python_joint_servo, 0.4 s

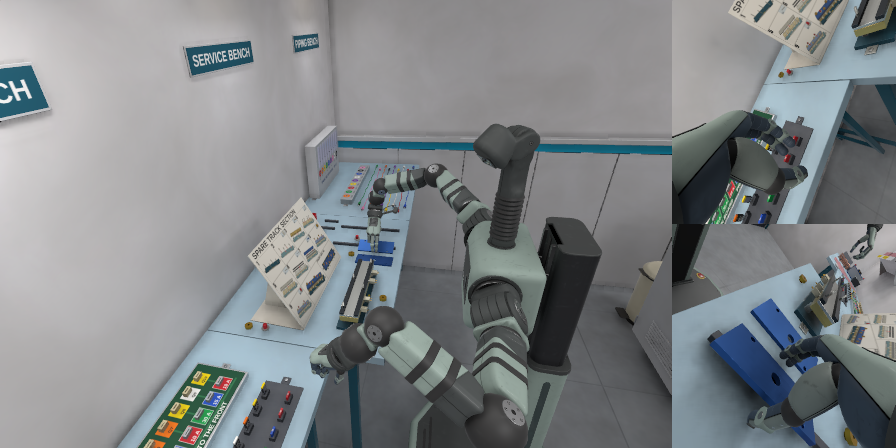R joints 125 56 31 73 53 -62 -158, 456 -398 21, 0 0 -100, -1 100 0, 69, tips 13 -2 104, 20 80 106, 5 80 106, -9 34 56. L joints 146 84 63 112 78 -14 -83, 428 373 152, 0 0 -100, -90 43 0, 24, tips 13 -21 104, 19 -57 105, 5 -57 105, -8 -34 55. Torso joints 671. Base. Camera 234 893 842, 26 -84 -48, -96 -26 -6
right.servo_j([2.182, 0.985, 0.542, 1.273, 0.920, -1.075, -2.754])
right.gripper.move(0.069)
right.move_thumb(0.013, -0.002, 0.104)
right.move_index(0.020, 0.080, 0.106)
right.move_middle(0.005, 0.080, 0.106)
right.move_ring(-0.009, 0.034, 0.056)
left.servo_j([2.553, 1.467, 1.104, 1.947, 1.358, -0.238, -1.447])
left.gripper.move(0.024)
left.move_thumb(0.013, -0.021, 0.104)
left.move_index(0.019, -0.057, 0.105)
left.move_middle(0.005, -0.057, 0.105)
left.move_ring(-0.008, -0.034, 0.055)
torso.move(0.671)
base.move(0.000, 0.000, 0.000)

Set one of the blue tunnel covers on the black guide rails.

right.servo_j([2.189, 0.975, 0.464, 1.267, 0.819, -1.101, -2.712])
right.move_middle(0.005, 0.080, 0.105)
left.servo_j([2.553, 1.466, 1.105, 1.948, 1.359, -0.238, -1.446])
left.move_middle(0.005, -0.057, 0.104)
